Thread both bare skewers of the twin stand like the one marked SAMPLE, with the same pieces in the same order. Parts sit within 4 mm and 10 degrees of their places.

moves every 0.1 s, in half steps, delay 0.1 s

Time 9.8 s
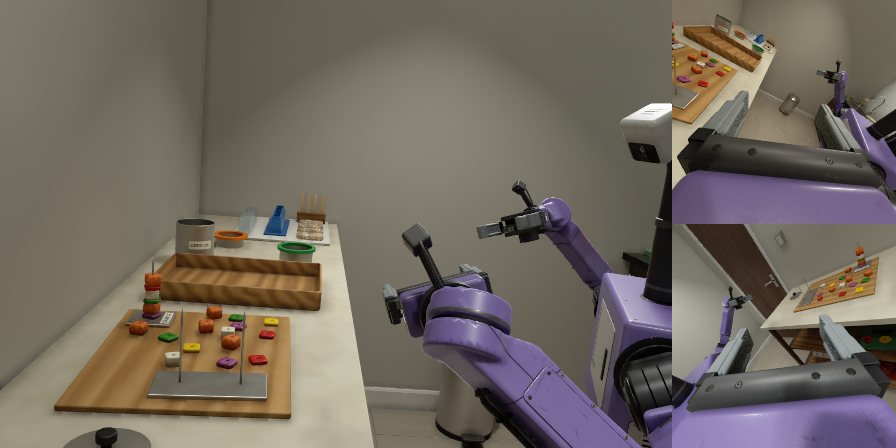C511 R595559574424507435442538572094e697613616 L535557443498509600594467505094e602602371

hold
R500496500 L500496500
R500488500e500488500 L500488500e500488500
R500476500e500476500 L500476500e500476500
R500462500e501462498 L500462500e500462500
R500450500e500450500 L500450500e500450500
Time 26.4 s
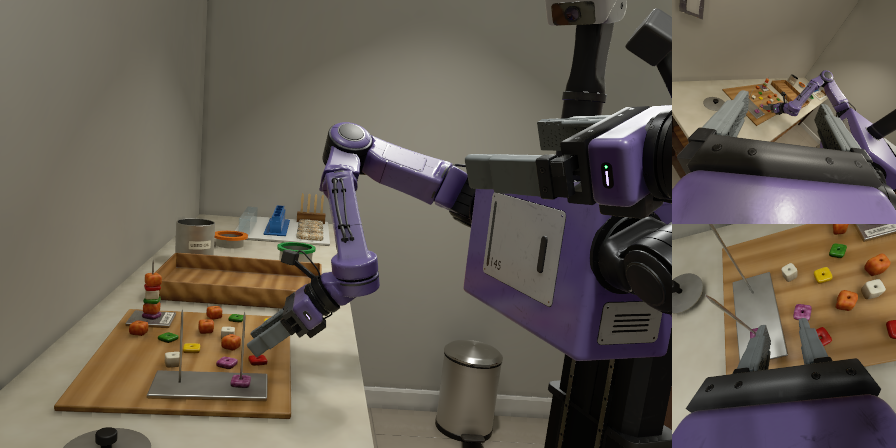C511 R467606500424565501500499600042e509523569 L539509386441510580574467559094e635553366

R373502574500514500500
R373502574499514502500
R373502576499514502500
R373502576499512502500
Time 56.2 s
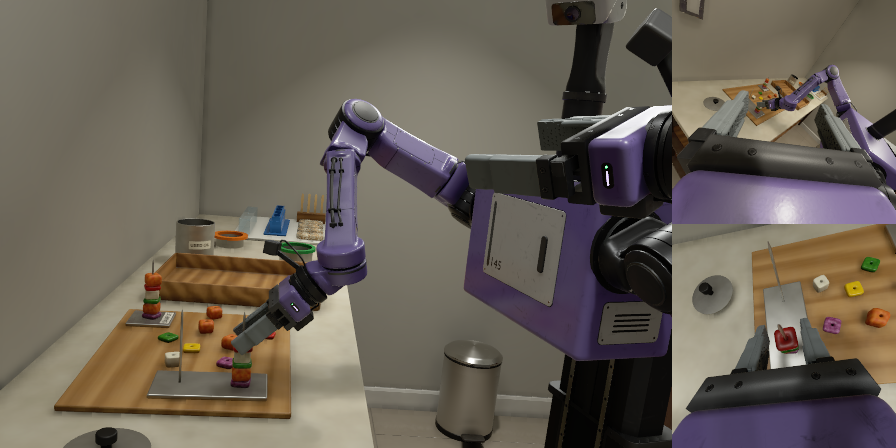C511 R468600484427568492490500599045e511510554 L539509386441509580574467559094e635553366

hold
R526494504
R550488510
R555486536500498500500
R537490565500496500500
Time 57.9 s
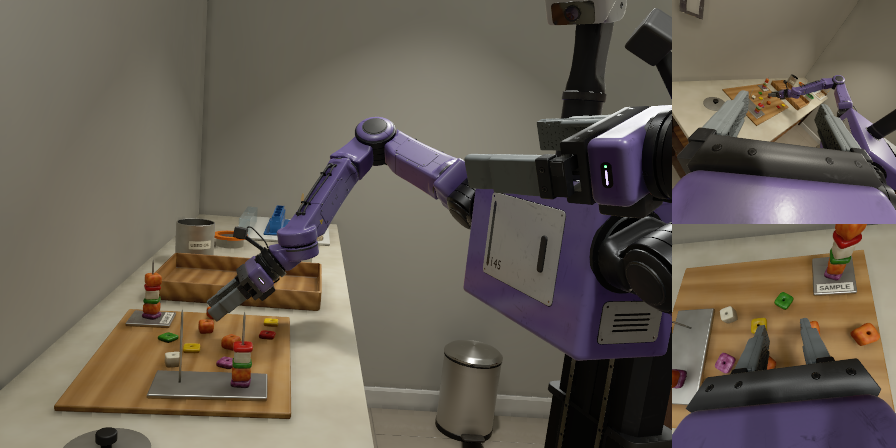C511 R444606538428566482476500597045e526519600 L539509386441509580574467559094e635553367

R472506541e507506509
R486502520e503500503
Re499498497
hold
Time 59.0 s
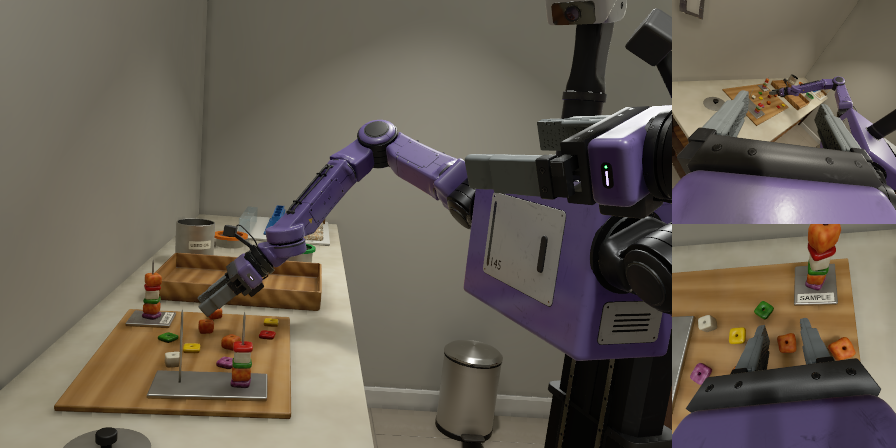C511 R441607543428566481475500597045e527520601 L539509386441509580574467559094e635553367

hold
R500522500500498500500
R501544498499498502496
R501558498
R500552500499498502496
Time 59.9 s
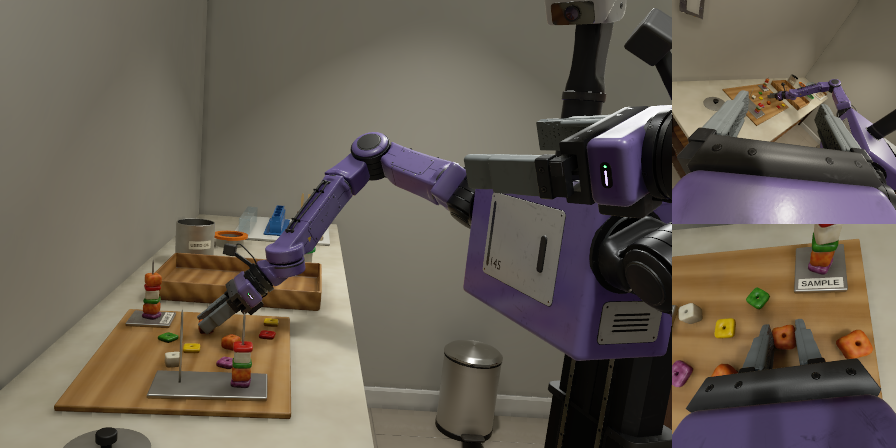C511 R441617543427566480473500596033e525527601 L539509386441510580574467559094e635553367

R500500500
R500500500500500500496
R500500500
hold
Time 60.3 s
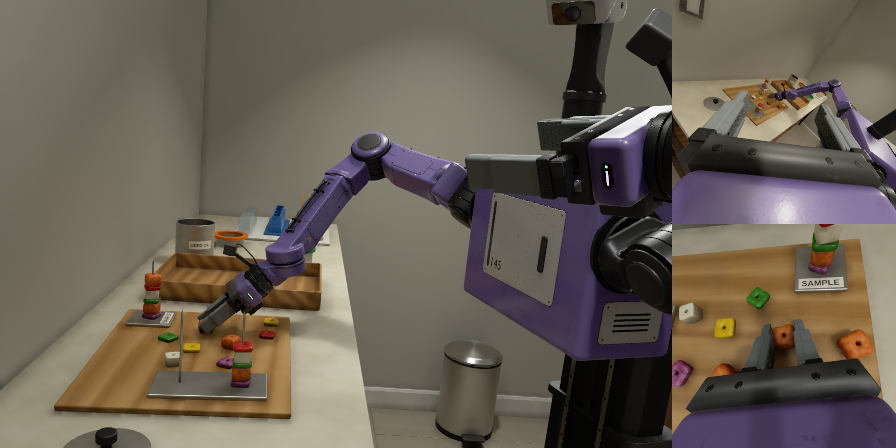C511 R441617543427566480473500596029e525527601 L539509386441509580574467559094e635553367

R500486500500500500506
R501462498
R506432483500502500500
R519414460500504500500e511432483
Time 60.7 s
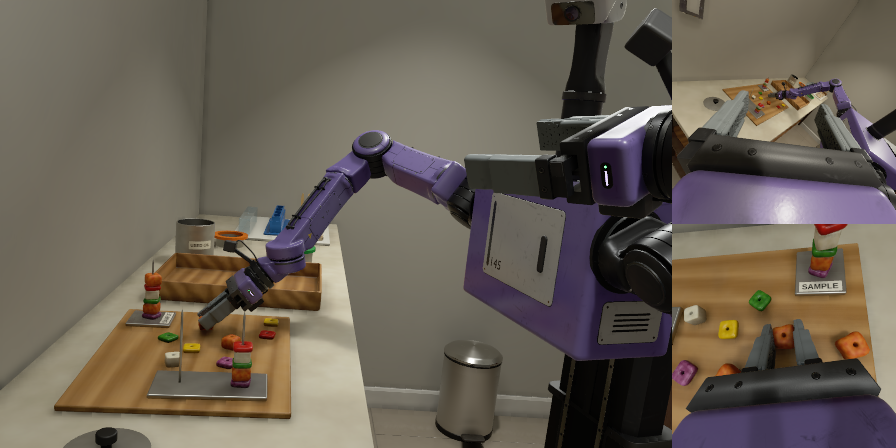C511 R441612542427566480473500596028e526524602 L539509386441509580574467559094e635553367

R533412431500506500500e499428463
R542422407502508501500e488432448
R547434394503510499500e479440436
R548440390501510498500e476444427
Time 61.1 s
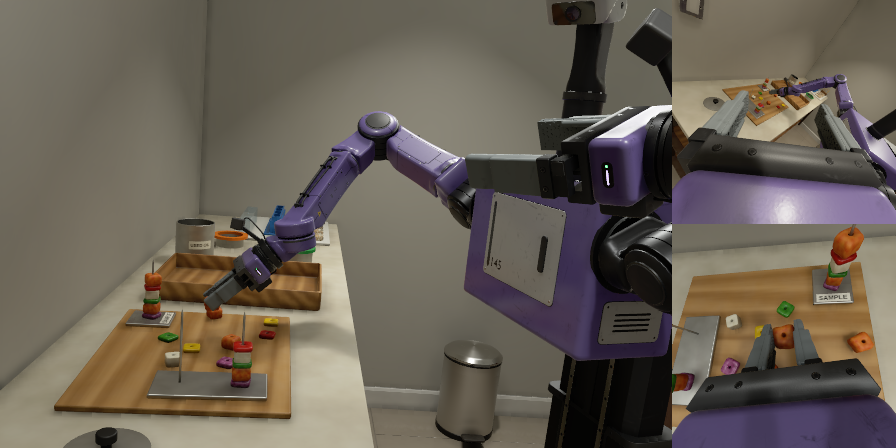C511 R447598529426566483478500597028e525513594 L540509386441509580574467559094e635553367

R551442389500508500500e479444421
R553442390500508500500e483446416
R553444390500508500500e487448411
R551444389500508500500
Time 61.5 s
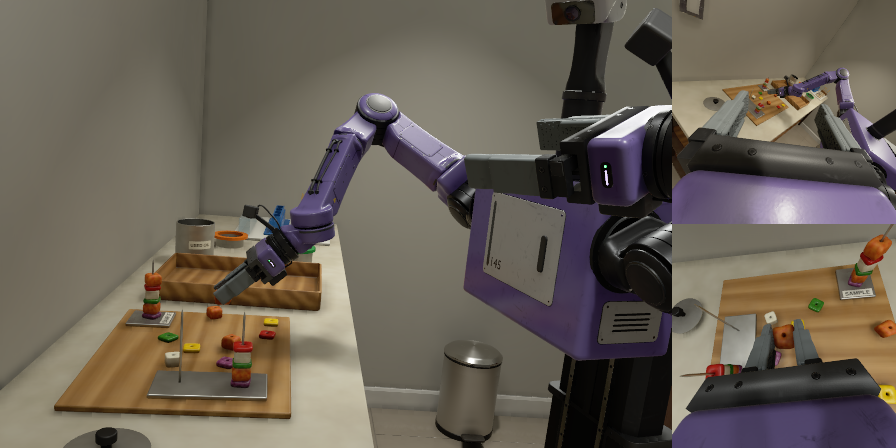C511 R455588510426566487483500599028e522503581 L539509386441509580574467559094e635553367

R551448389500508500500
R552454387500508500500
R548468396498506499500
R540486412498504499500
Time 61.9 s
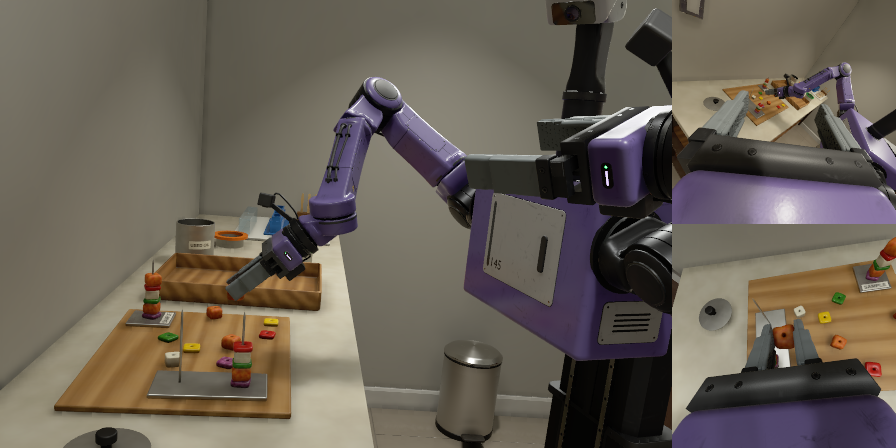C511 R464580492425566491488499599028e521497564 L539509386441509580574467559094e635553367

R529498440
R515502467500502500500
hold
hold
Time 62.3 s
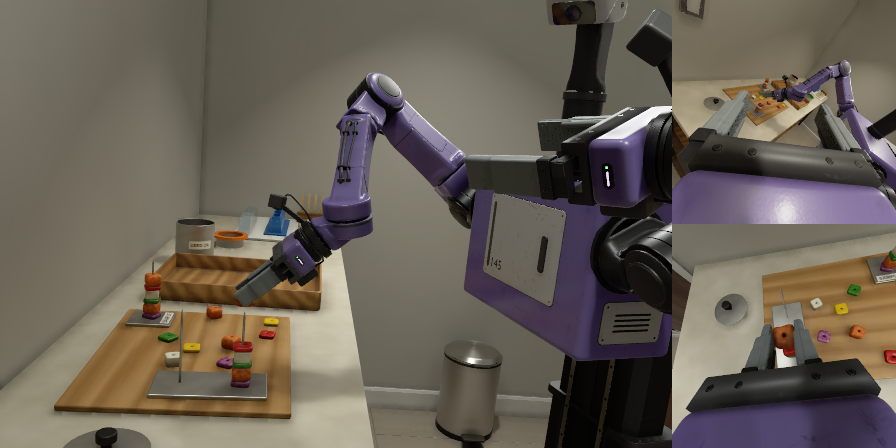C511 R468580484425566492489500599028e520497557 L539509386441509580574467559094e635553367

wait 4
R499500502
hold
R499498502
R499498502
hold
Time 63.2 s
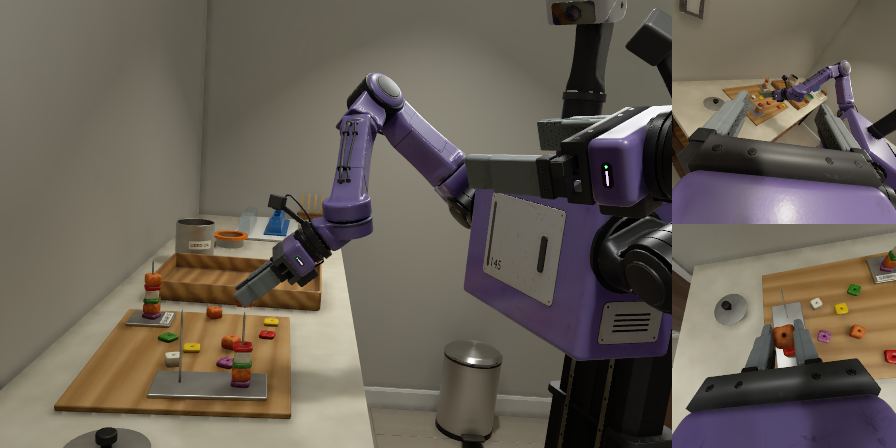C511 R468580484425566492489500599028e520497557 L539509386441509580574467559094e635553367

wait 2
R500504500
R502508501
R502514501
R502520501
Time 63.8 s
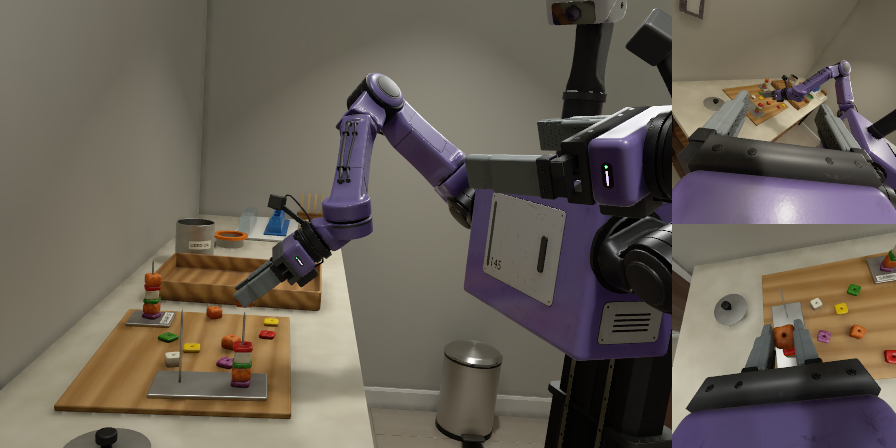C511 R468581484425566492489500599028e520497557 L539509386441509580574467559094e635553367

R500526500
R500530500
R500544500
R500556500
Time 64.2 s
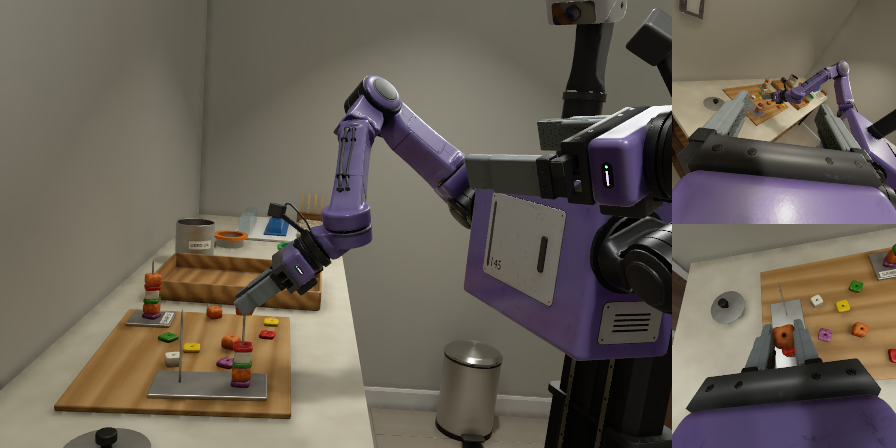C511 R468585484425566492489500599028e518499555 L540509386441509580574467559094e635553367

R500562500
R500558500
R502542501
R502524501501500498515
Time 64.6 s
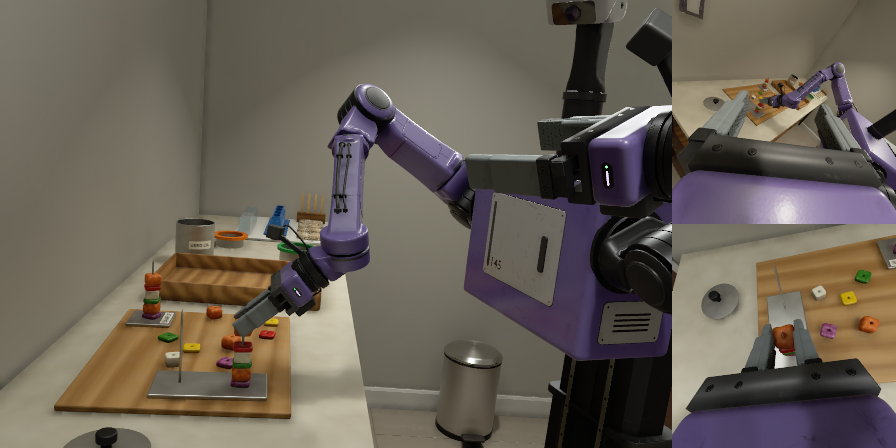C511 R468595484425566492489500599028e514504551 L540509386441509580574467559094e635553367

hold
hold
hold
hold
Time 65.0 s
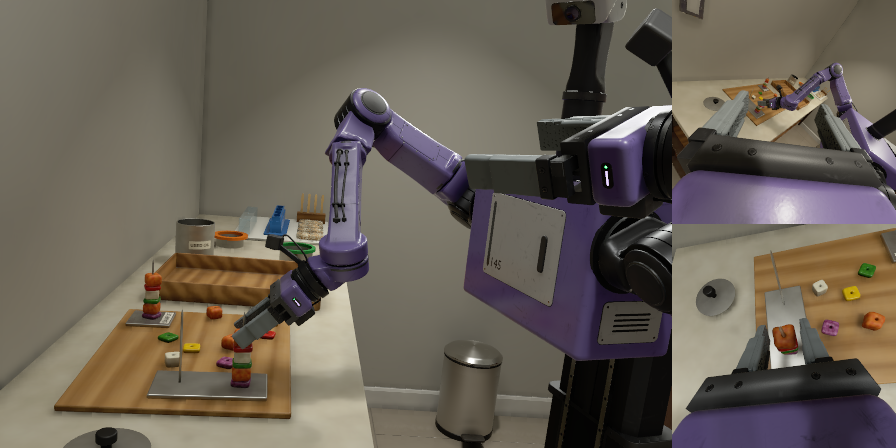C511 R468597484426566492489499599043e514505551 L540509386441509580574467559094e635553367

hold
R523488502
R547474507
R569462511500490500500
R567460515499480502500
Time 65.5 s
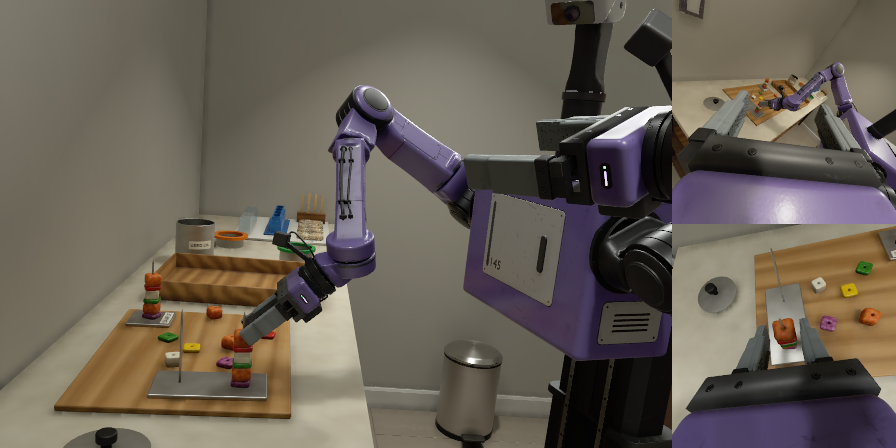C511 R475593485426566490487500599043e516502552 L539509386441509580574467559094e635553367

R540474518500468500500
R507490520500460500500
R482502519500454500500
R474506518500452500500
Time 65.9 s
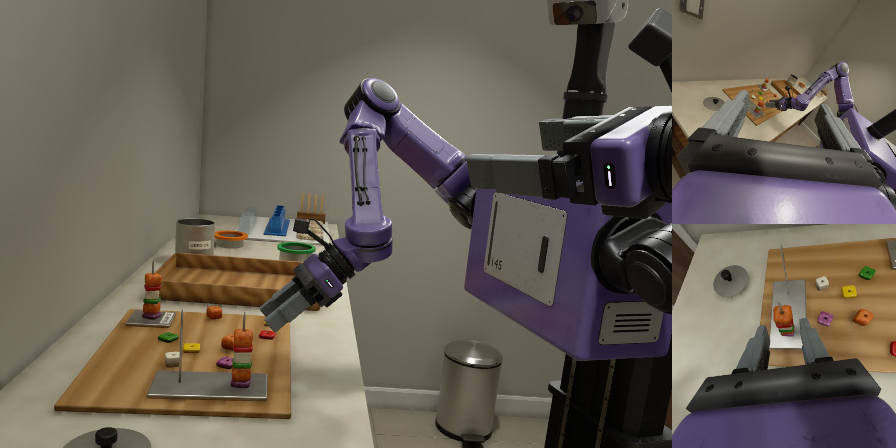C511 R478591488429566476468499595043e519500565 L540509386441509580574467559094e635553367

R477504517500452500500
R477504517498452499500e517522584
R476506519497452501500
R475510520497452501500
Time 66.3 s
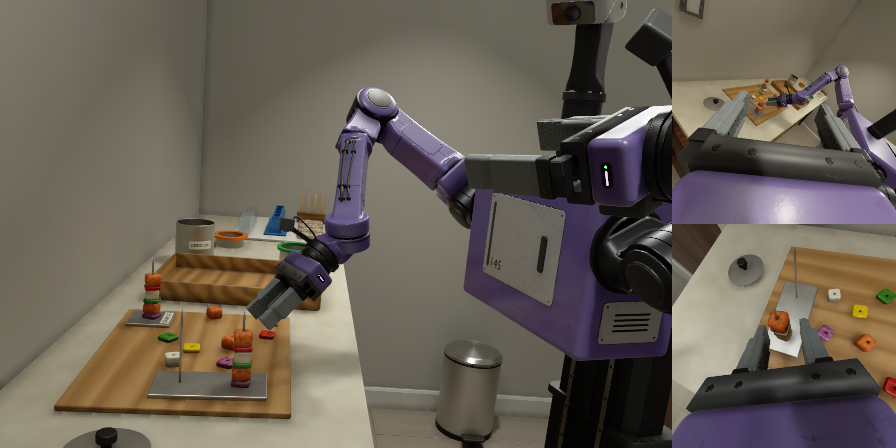C511 R474592490438566457443500582043e521504579 L540509386441509580574467559094e635553366

R472516524499452502500
R469524527500452500500
R464536531500452500500
R463544535500452500500
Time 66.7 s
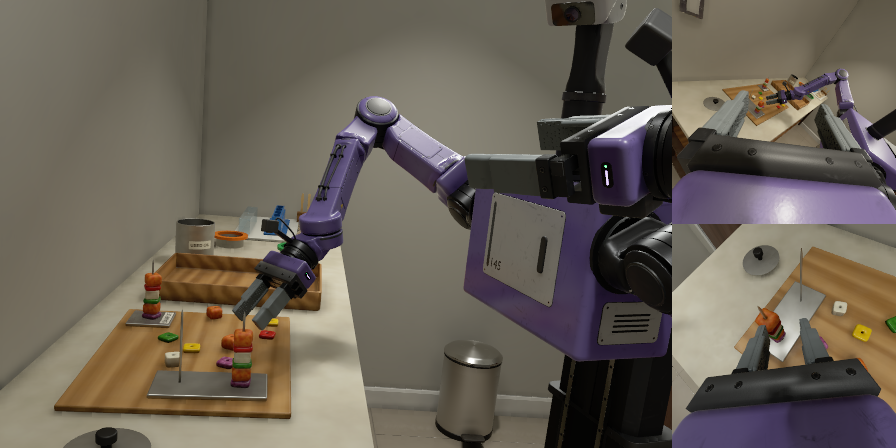C511 R468596495454566440420500560043e523508587 L540509386441509580574467559094e635553366

R460552538500452500500
R459554540500452500500
R465550536498460499500
R474540529498468499500
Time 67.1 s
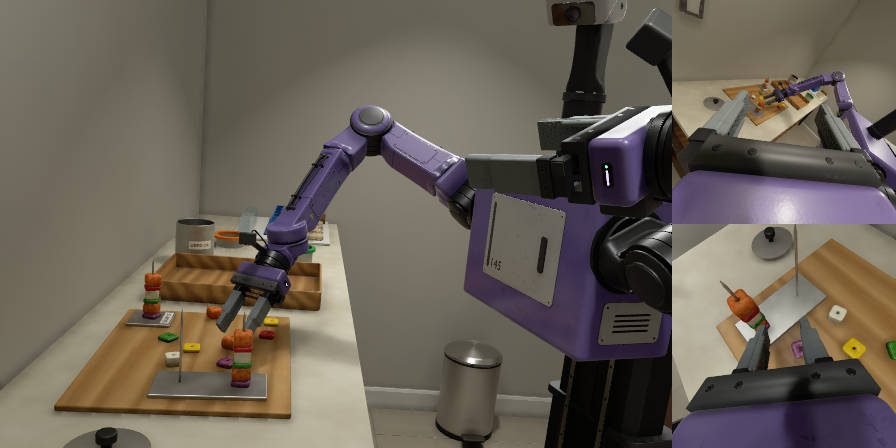C511 R461604501470566431408500540043e520514588 L539509386441509580574467559094e635553366

R485524518
R493510508500490500500
hold
hold
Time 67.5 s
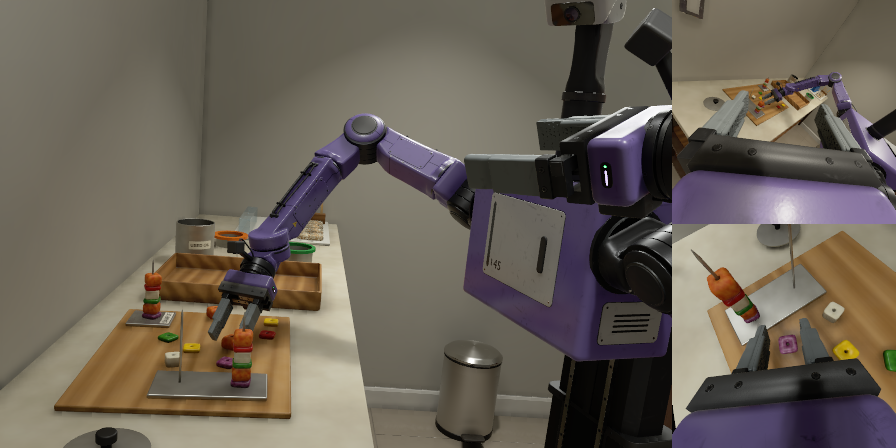C511 R460607503476565428405500531043e518517588 L540509386441509580574467559094e635553366

hold
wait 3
R501500498
hold
hold
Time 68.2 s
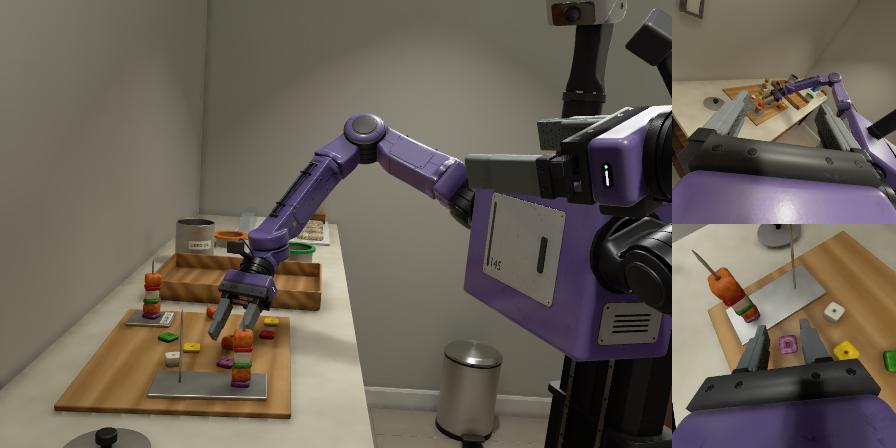C511 R460607503476565428405500531043e518517587 L540509386441509580574467559094e635553366

hold
R502522501
R502544501500500500496
R501558503
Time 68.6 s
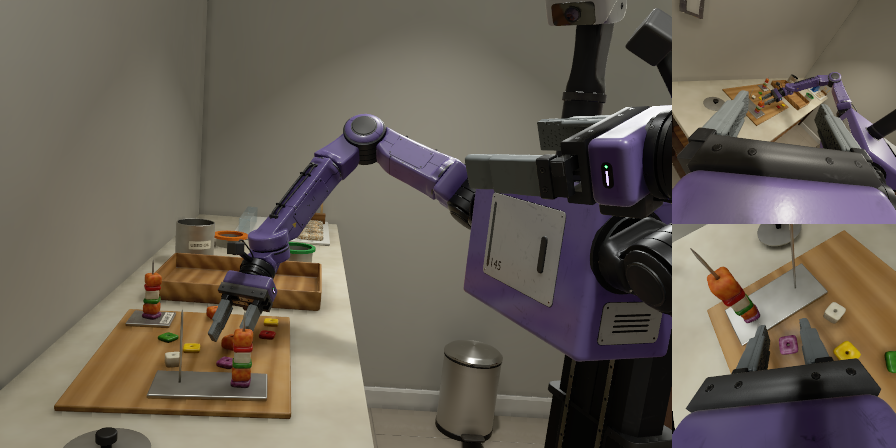C511 R460610503476565428405500531039e517519588 L540509386441509580574467559094e635553366

R499554502500500500496
R499536502
R502518501499500502496
hold
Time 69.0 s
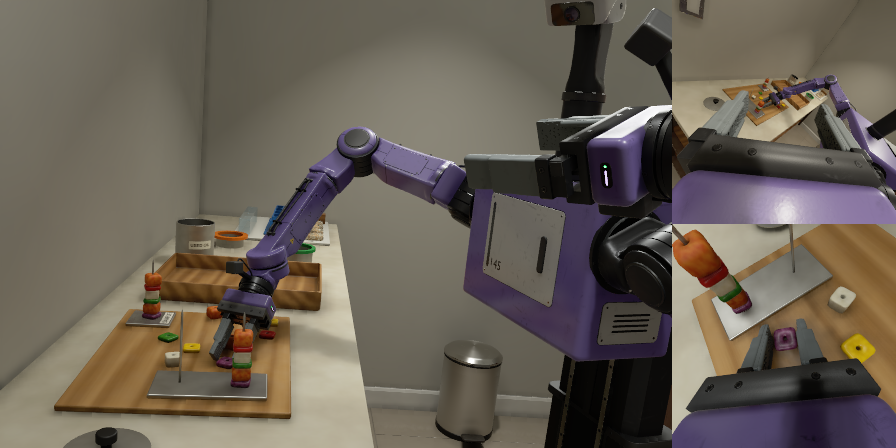C511 R460617503476565428405500531032e516525588 L539509386441510580574467559094e635553366

R502500501500500500496
hold
R500500500500500500496
hold
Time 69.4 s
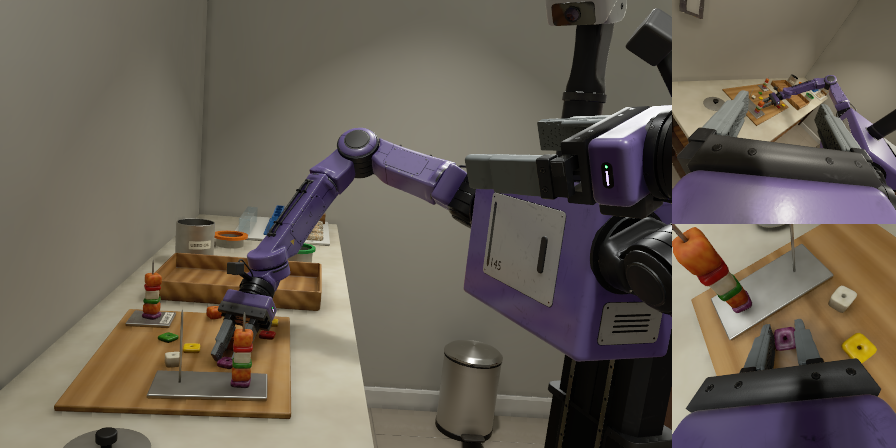C511 R460617503476565428405500531030e516525588 L539509386441509580574467559094e635553366

hold
hold
R500478500
R499454497500496500506
R494420487500490500500
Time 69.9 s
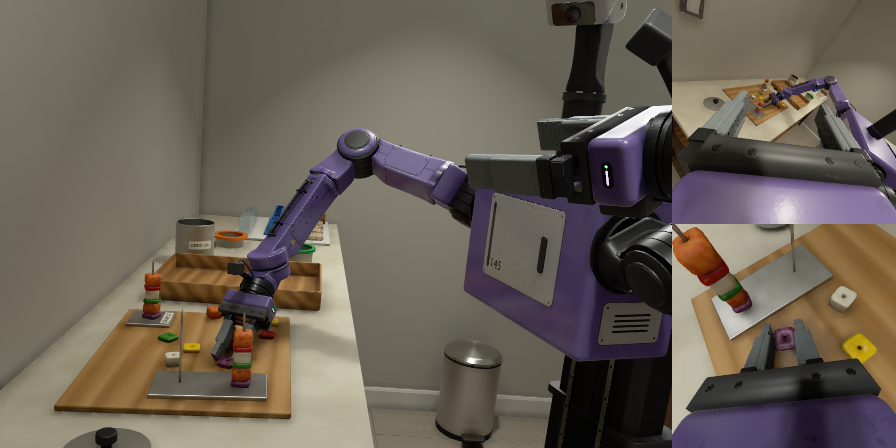C511 R460616503476565428405500531030e516523588 L539509386441509580574467559094e635553366

R486402475500484500500
R477394459500476500500
R469396447501470498500
R465402440501464498500e485466432
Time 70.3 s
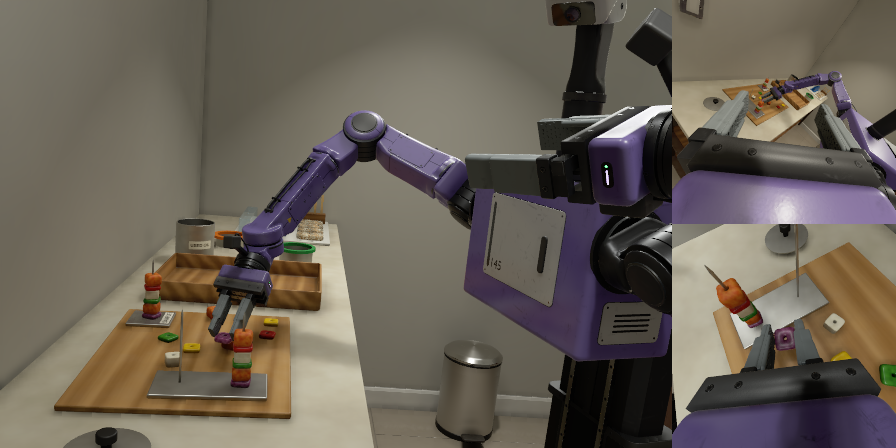C511 R457600499483565426402500522030e517511581 L540509386441509580574467559094e635553366

R462404436500462500500
R459416433500464500500
R456430430499466502500
R459456433500474500500
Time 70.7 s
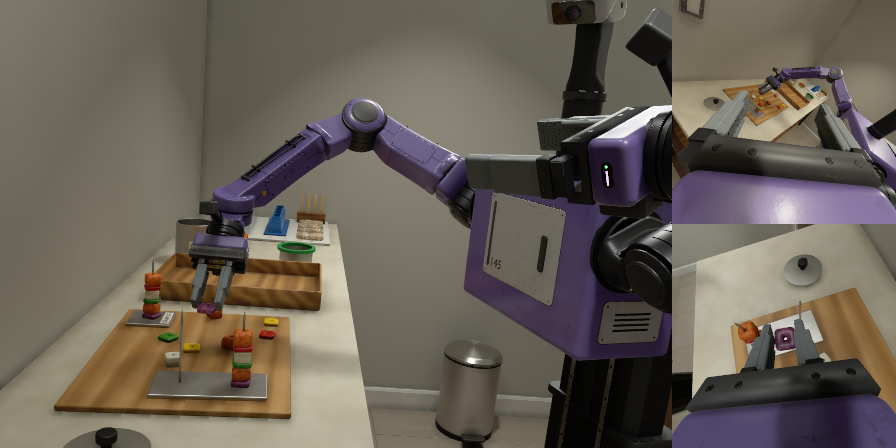C511 R450583487501565424400500498030e513510568 L540509386441509580574467559094e635553367

R466482444500482500500
R479496464500490500500
hold
hold
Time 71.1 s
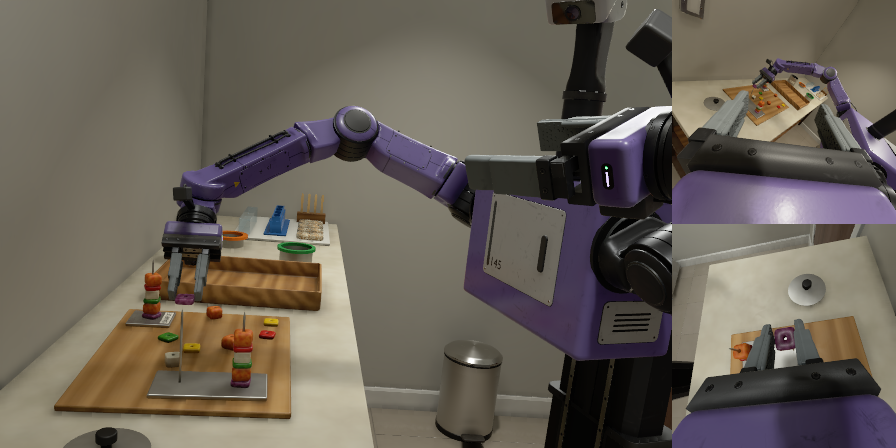C511 R446581479508566425401500490030e509515559 L539509386441509580574467559094e635553367

hold
hold
hold
hold
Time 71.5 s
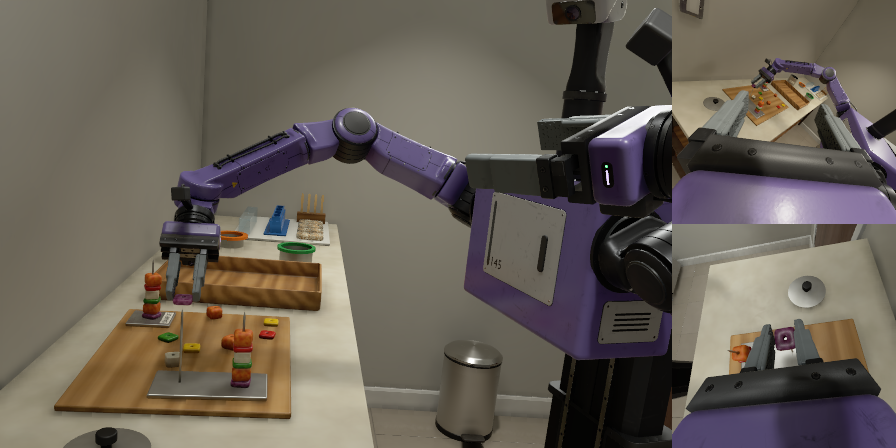C511 R446580479508565425401500489030e509515559 L540509386441509580574467559094e635553367

hold
R499502502
hold
R497502501
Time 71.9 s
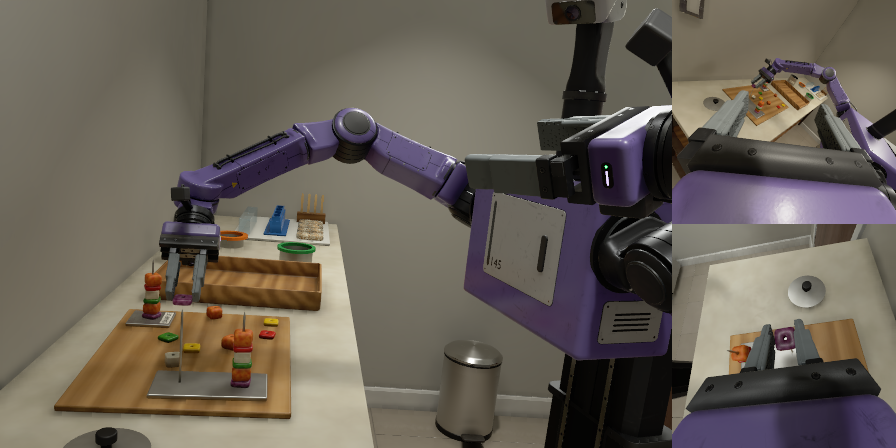C511 R445581479508565425401500490030e509515559 L540509386441509580574467559094e635553367

hold
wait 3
R502502501
R500506500
R500514500
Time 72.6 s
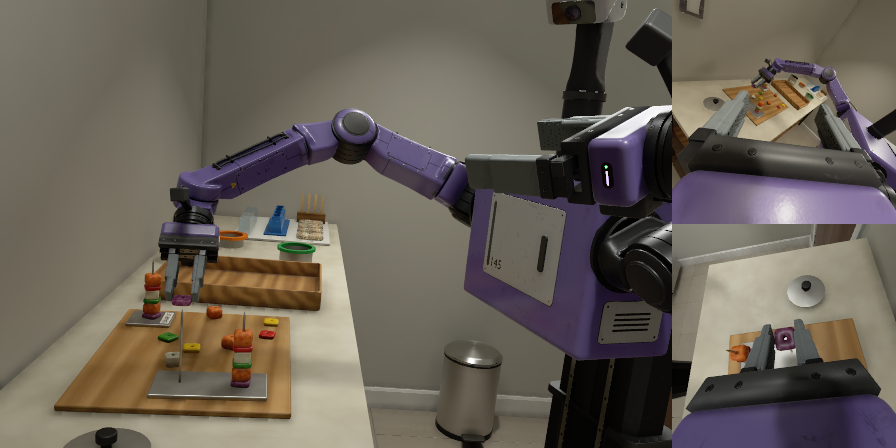C511 R445581479508565425401500489030e509515559 L539509386441509580574467559094e635553367

R500522500
R500530500
R500536500
R500552500
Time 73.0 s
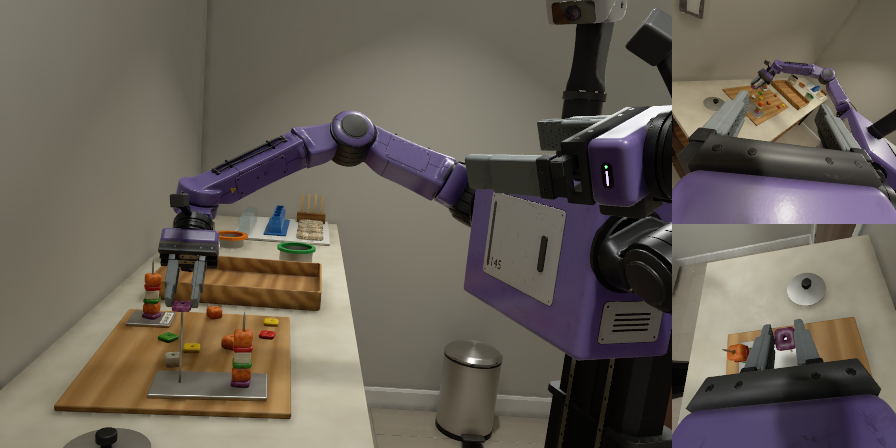C511 R445585479508565425401500489030e508517559 L540509386441509580574467559094e635553367

R500568500
R500584500
R500588500
R500588500
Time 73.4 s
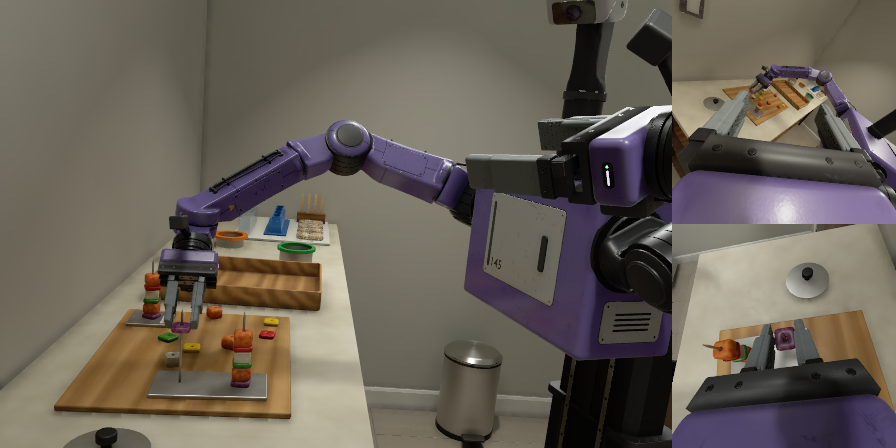C511 R445596479508565425401500489030e506524557 L540509386441509580574467559094e635553367

R500586500
R500578500
R499568502
R499546502
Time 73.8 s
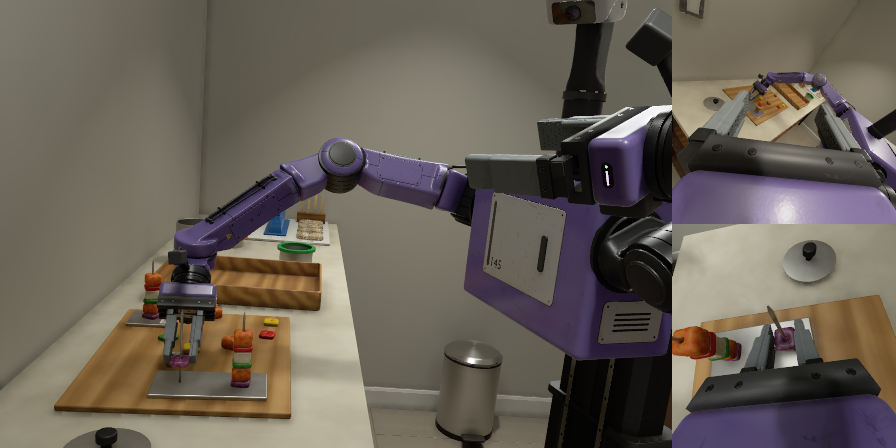C511 R445610479508565425401500489030e504533555 L539509386441509580574467559094e635553367

R500526500498500499515
hold
hold
hold
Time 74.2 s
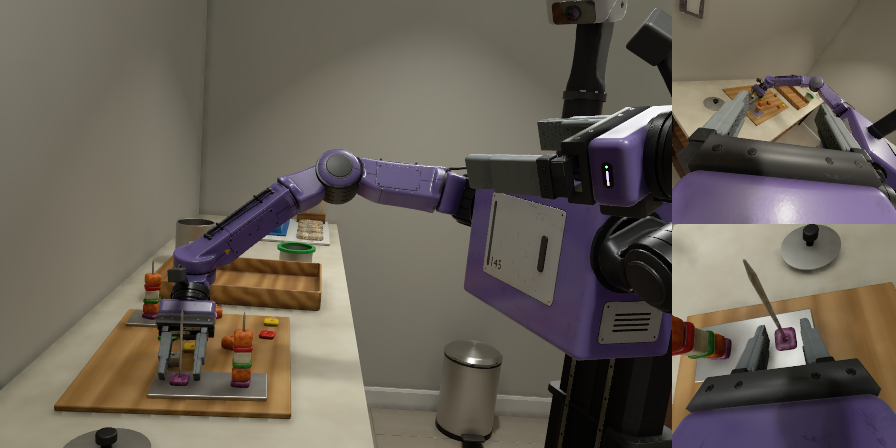C511 R445615479508565424401500489045e504536555 L540509386441509580574467559094e635553367

hold
hold
R498486527
R496470556
R490454593500504500500
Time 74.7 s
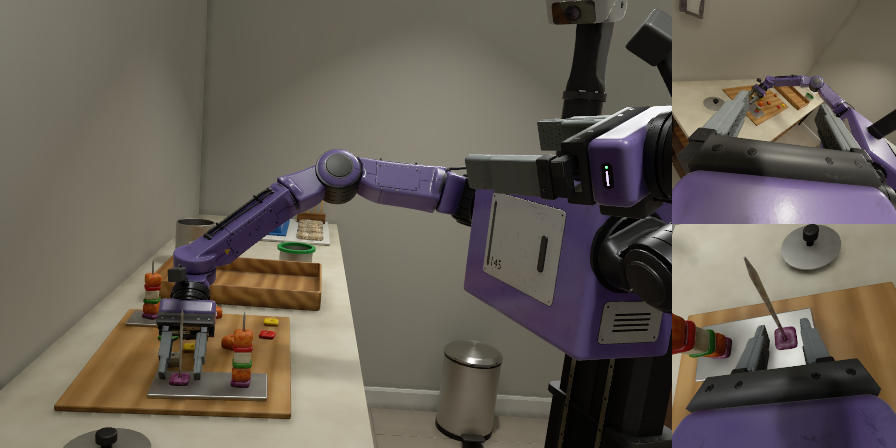C511 R445612484508565424401500489045e504534557 L539509386441509580574467559094e635553367

R491448614500508500500
R489458624500520500500
R492472623500532500500
R493488615500542500500
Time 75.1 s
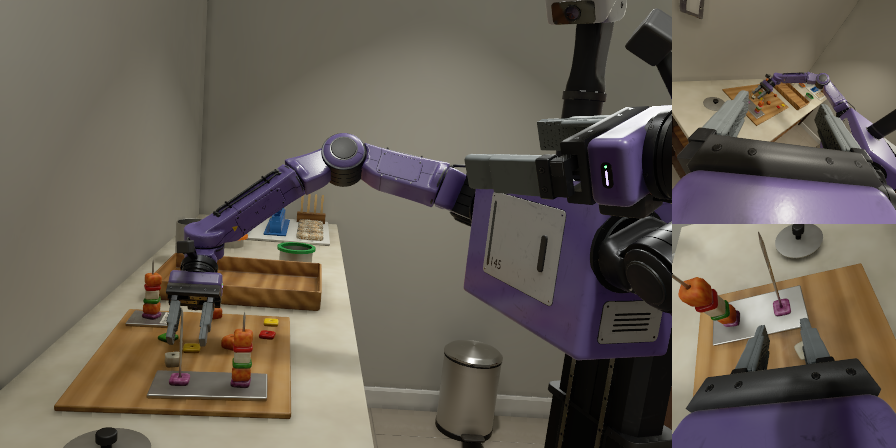C511 R443606502501565424400500499045e508526572 L539509386441509580574467559094e635553367

R495496609500548500500
R495500603500550500500
R496502601500550500500
R496504601500550500500
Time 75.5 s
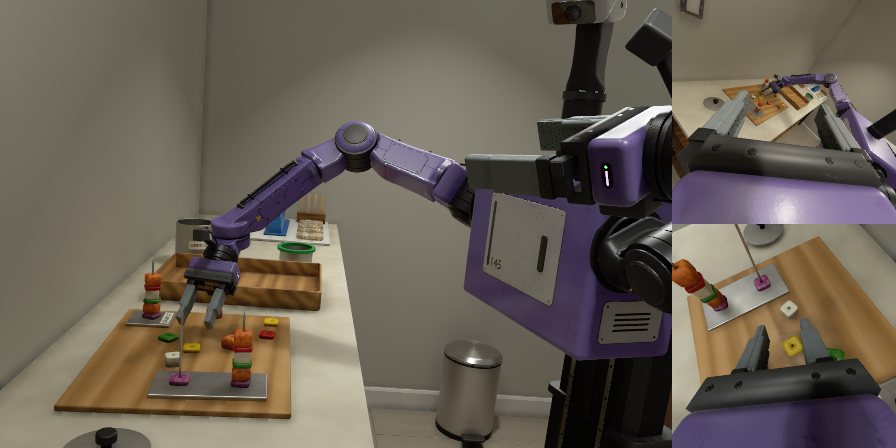C511 R442605520479565427404500527045e516520587 L540509386441509580574467559094e635553367

R495504603500550500500
R497504604500550500500
R497504604500550500500
R497504604500550500500
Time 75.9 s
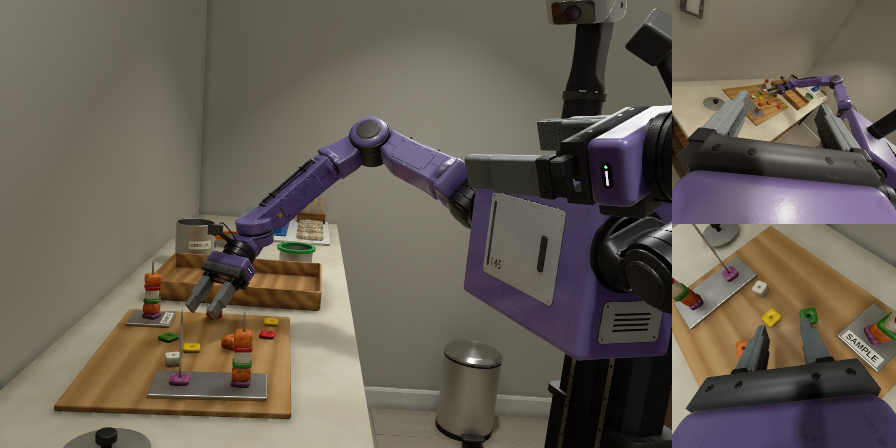C511 R441606537458564436416500554045e525518598 L539509386441509580574467559094e635553367

R497504604500550500500
R497502604500550500500
R499502603500548500500
R498502589500540500500
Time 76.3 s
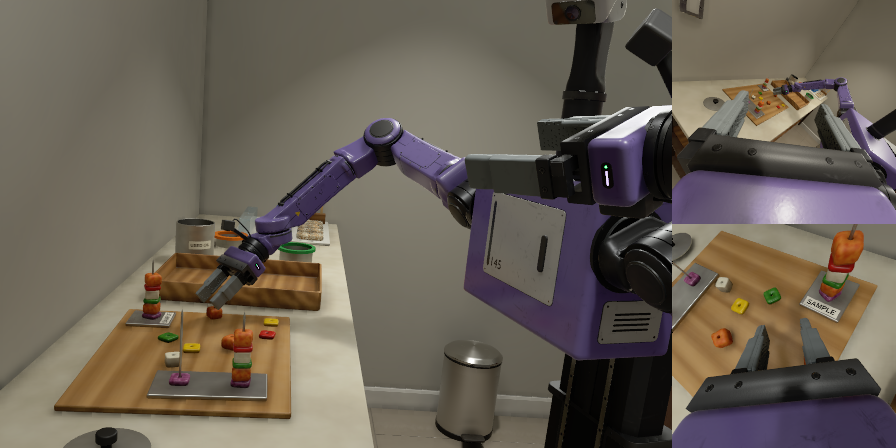C511 R441606555442564450435500576045e534518606 L539509386441509580574467559094e635553367

R499502570500532500500
R499502542501520498500
hold
hold
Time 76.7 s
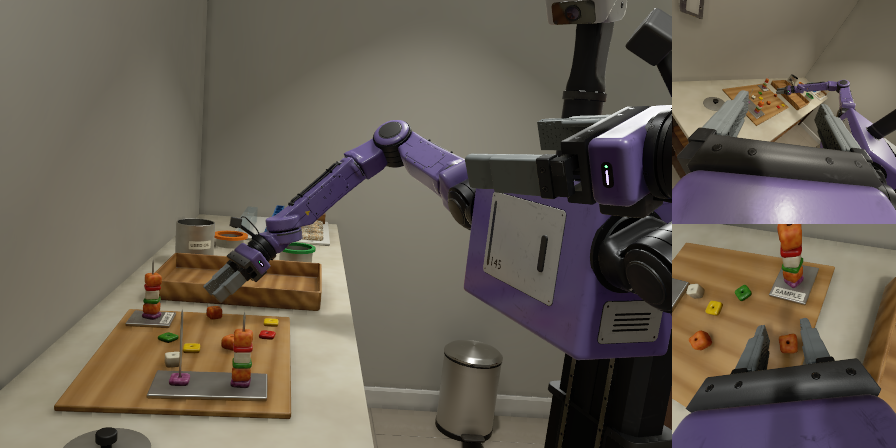C511 R441607564435564459447500585045e538519609 L540509386441509580574467559094e635553367

hold
hold
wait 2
R501522498
R501542498499500502496
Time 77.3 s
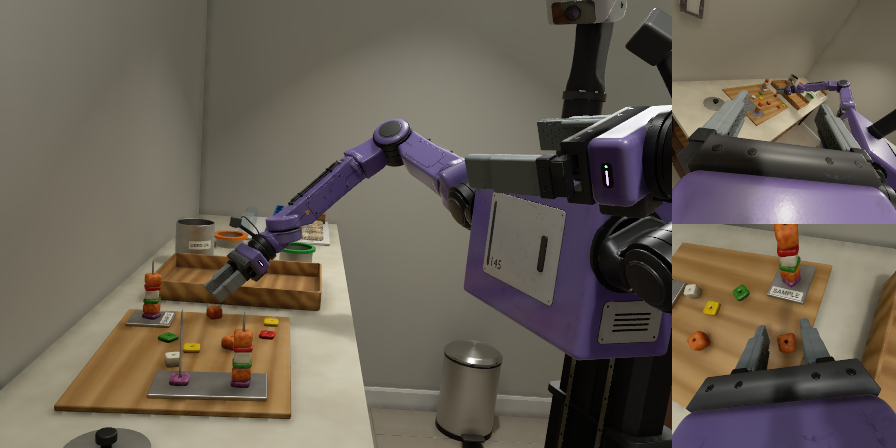C511 R441607564435565459447500585045e538519609 L540509386441509580574467559094e635553367

R501556498
R500552500499500502496
R500534500
R500518500500500500496
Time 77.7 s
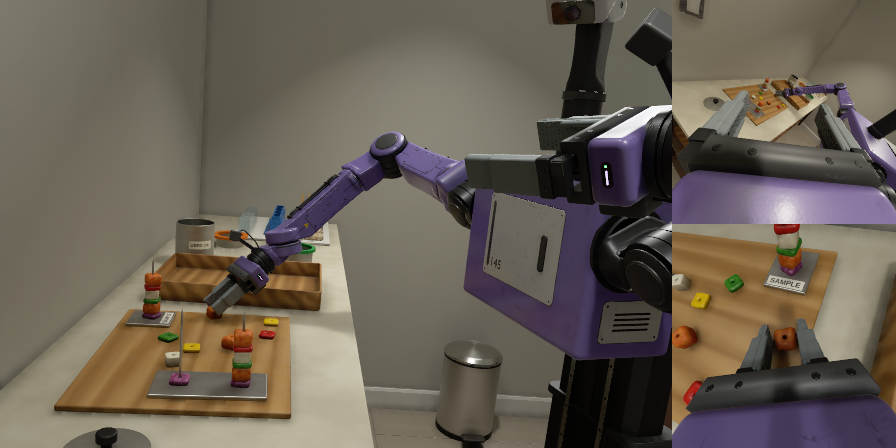C511 R441616564435564459447500585037e537528612 L539509386441510580574467559094e635553367

hold
R501500498500502500496
hold
R500500500500500500496
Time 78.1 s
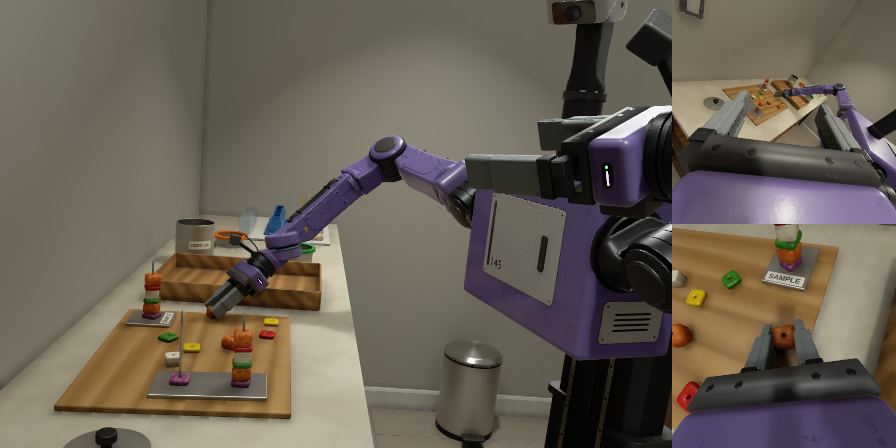C511 R441617564435564460447500585030e537528612 L539509386441509580574467559094e635553367

hold
hold
R500500500500500500506
R501484498500496500500
R501454496500490500500
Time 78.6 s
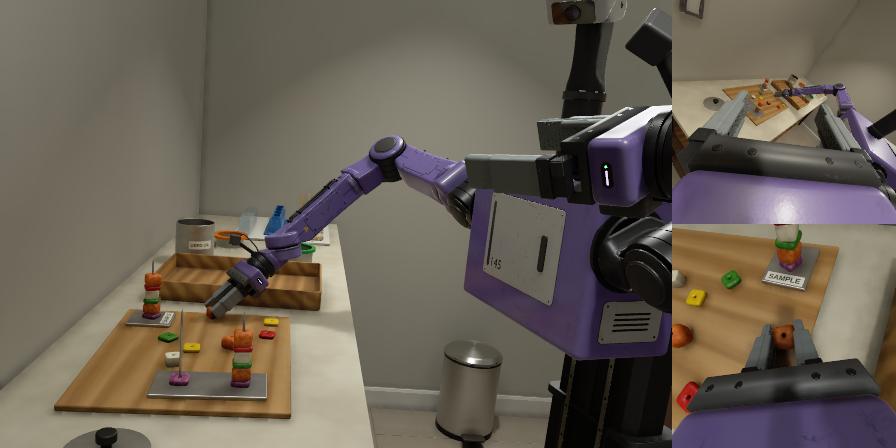C511 R441616564435564459447500585028e537528612 L539509386441509580574467559094e635553367

R502418484500480500500
R504390467500470500500
R506384440500462500500e495404451
R506394410500454500500e486422446
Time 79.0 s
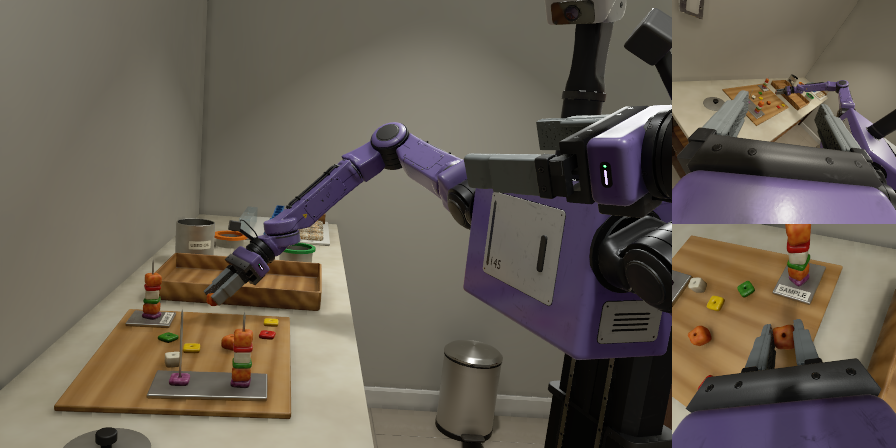C511 R441603560440564452437500578028e537514606 L539509386441509580574467559094e635553367

R505418384501450498500e472448444
R506442367501448498500e458470441
R505458357500448500500e451484438
R507468353500448500500
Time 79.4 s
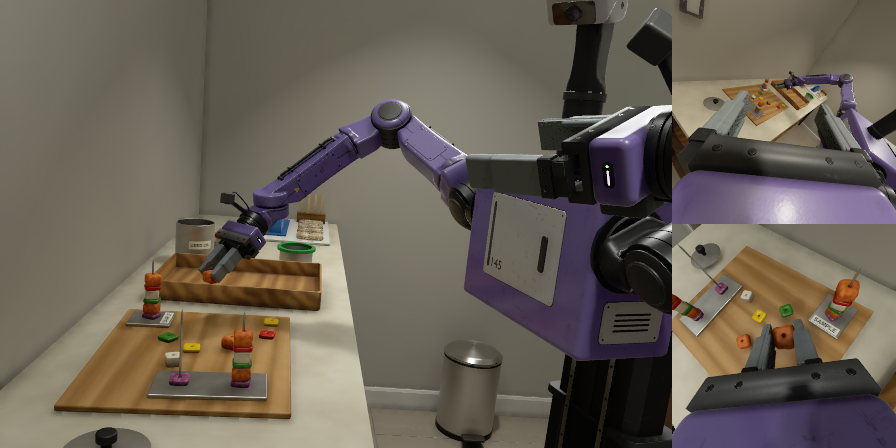C511 R442589538459565436416500554028e531506596 L539509386441510580574467559094e635553367

R508468351499450502500
R508468351500450500500
R509468352497450501500
R509468354498450499500
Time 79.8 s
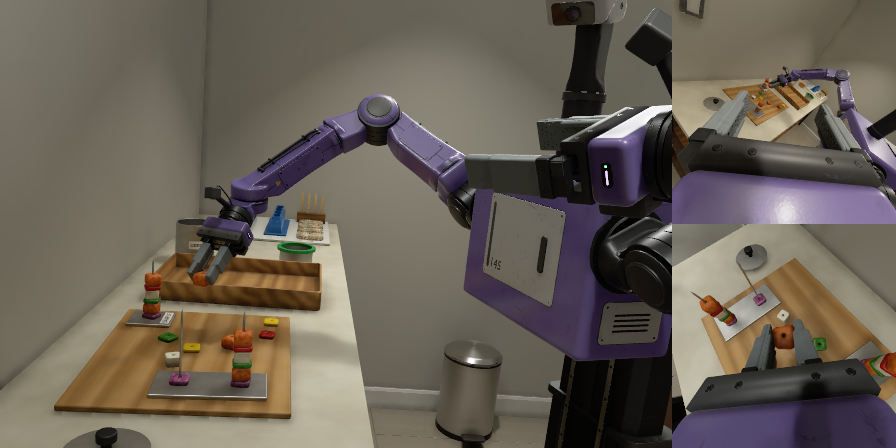C511 R443584517476565428405500531028e521506583 L539509386441510580574467559094e635553366

R509470354498450499500
R506474355500452500500
R506484365499458502500
R506496389497466501500
